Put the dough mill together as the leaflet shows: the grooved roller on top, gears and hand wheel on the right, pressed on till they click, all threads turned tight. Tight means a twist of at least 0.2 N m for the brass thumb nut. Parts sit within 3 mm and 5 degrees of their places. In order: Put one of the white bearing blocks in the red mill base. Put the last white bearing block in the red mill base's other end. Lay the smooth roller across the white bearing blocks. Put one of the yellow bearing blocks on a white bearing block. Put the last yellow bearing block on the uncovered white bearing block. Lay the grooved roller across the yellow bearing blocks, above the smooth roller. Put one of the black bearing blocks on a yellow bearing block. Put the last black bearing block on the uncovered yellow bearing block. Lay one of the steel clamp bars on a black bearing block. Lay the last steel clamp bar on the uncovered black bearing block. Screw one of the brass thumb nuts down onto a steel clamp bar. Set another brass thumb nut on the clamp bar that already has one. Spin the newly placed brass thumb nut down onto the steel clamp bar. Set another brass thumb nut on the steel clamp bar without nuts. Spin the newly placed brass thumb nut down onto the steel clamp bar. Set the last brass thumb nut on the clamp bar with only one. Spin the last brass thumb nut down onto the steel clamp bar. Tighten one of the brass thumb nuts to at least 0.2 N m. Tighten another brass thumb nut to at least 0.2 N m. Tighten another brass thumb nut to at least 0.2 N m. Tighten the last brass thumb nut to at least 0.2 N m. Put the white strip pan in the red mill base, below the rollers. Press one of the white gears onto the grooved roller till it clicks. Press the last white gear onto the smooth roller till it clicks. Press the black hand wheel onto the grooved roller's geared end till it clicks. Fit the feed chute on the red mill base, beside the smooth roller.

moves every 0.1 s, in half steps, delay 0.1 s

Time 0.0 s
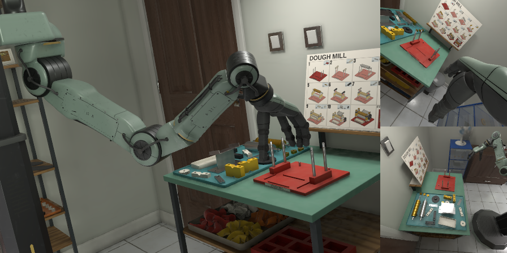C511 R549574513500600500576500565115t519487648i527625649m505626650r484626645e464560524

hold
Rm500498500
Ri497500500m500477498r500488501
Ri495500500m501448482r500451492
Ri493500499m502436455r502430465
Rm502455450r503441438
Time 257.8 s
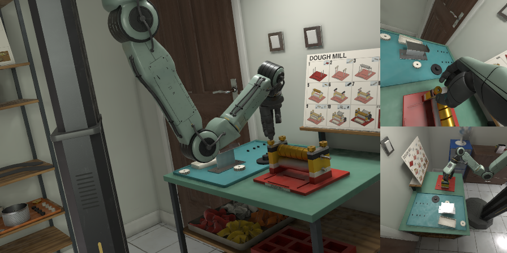C511 R561589616500600500511500599033t519530649i531582650m508582650r487548580e496572551

hold
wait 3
R500512500
R498524500500500498500
R498528500
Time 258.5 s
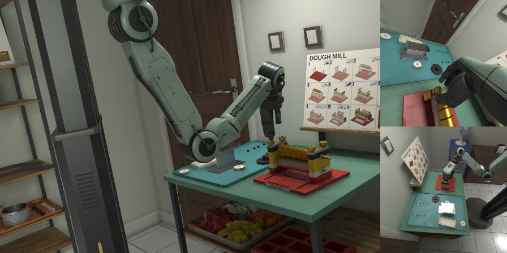C511 R561590616500600500511500599033t519530649i531582650m508582650r487548580e496572551

R498522502t500502500i500497499m500499500
R500512500t500506500i500493499m500495500
R500504500500502500500t500509500i500494500m500492500
Rt500505500i500496500m500495500
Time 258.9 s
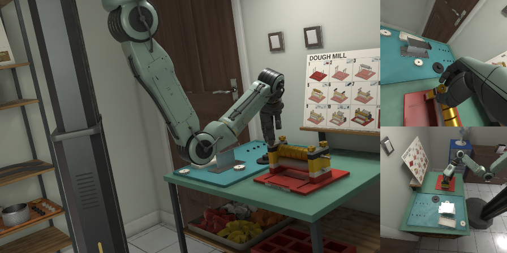C511 R561594616500600500511500599026t520534649i531578650m508579650r487548580e494573550

Rt500504500i500501500m500495500
Rt501506498i500497499m500497499
Rt502521493i499489497m499491496r500501497
Rt504533487i498483495m499485493r500500496
R500500500500504500500t503526490i498488496m499488494
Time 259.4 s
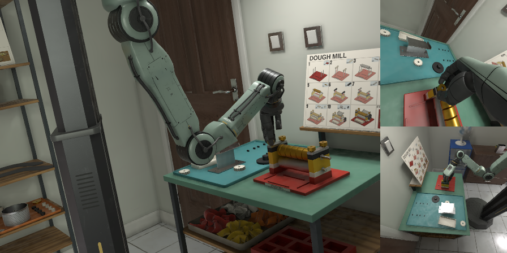C511 R561595616500600500512500599016t519539648i531574649m508574649r487549577e493573550

R500500500500532500500t503528490i497487496m500487495r500500497
R500500502500562500500t504531488i497486495m500486494r500500497
R500500502500574498500t505534486i497484494m499484493r500500497
R500500502500574498500r500501497
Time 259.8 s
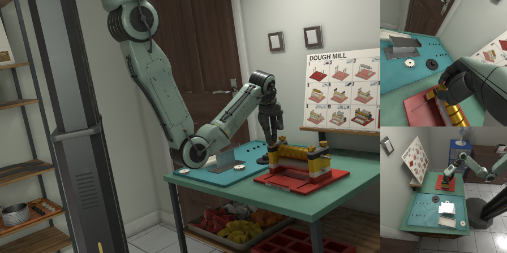C511 R561595617500600500548500588016t518539648i531574649m508574649r487549573e485576547

R500500500500574498500t506533487i497485495m499484493r500501497
R502500500500572498500t507531487m500485493r500501497
R502500500500572500500t507530488i497486495r500501497
R502500500500572500500t508529489i497487496m500486494
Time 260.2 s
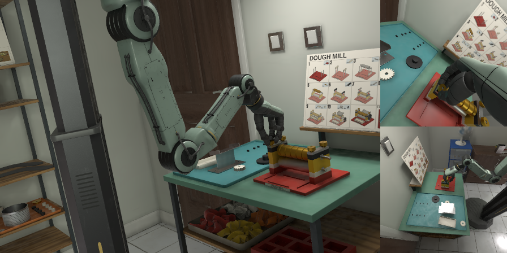C511 R560595617500600500586500550016t515540648i531573649m508575649r487550569e479577547

R502500500500574500500r500501498
R502500498500576500500t511527490i498488496r500501499
R502500498498578500500t513526491i498489496m498486494
R500500498498564500500t508515496i499494498m499492497
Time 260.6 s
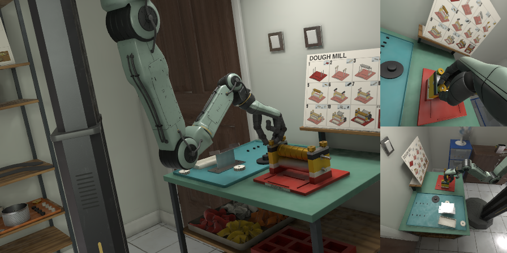C511 R561595617501600500600499496015t513540648i531573650m508574649r486551568e481575554

R500498502500532500500t501501500i499499500m501501500
Rt500499500i499500500m501502501r500499500
Rt501499500i499501500m501502500
Rt501499500m500502500
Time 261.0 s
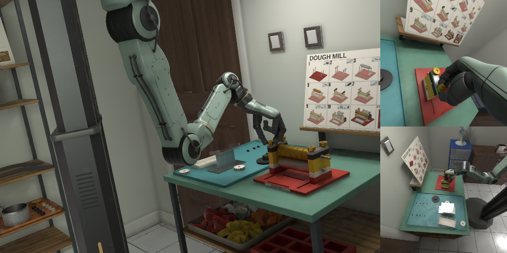C511 R561594617501600501598499482019t512538648i531574650m509576650r487551568e482575556

Ri499501500m500502500
Rt501496500i499504500m500505500
R500500498t504492500i500507500m500507500r500499506
Rt505494500i500507499m500504500r500498507
Rt505497501i500503500m499500500r500498508
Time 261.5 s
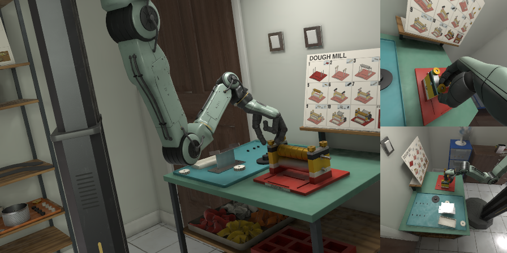C511 R561594617501600500598499482031t515532648i531580650m509583650r487549571e482575557

R500500500500486500500i500499500r500499506
R500500500500456500500t502501500r500500505
R500500498500432500500t501501500i500499500
R500500496500424500500
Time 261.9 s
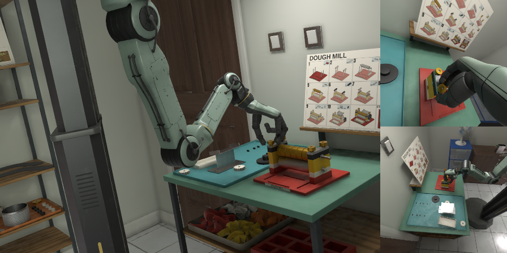C511 R561594617500600500599500511031t519531649i531581650m508582650r487548579e480576552

R500500498500426500500
R500500500500428500500
R500500500500428500500
R500500498502428500500
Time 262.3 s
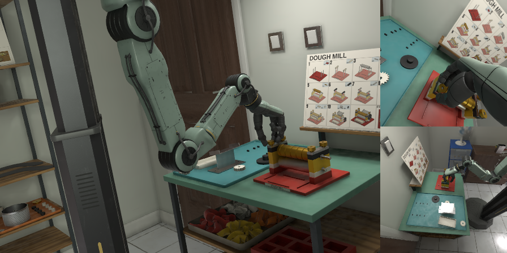C511 R561595617500600499582500557031t519531649i530581650m508582650r487548580e480577547

R500500498502428500500
R502500498502448500500t500504500i500497500m500497500
R502498500502478500500t500505500i500493500m500493500
Rt500505500m500495500
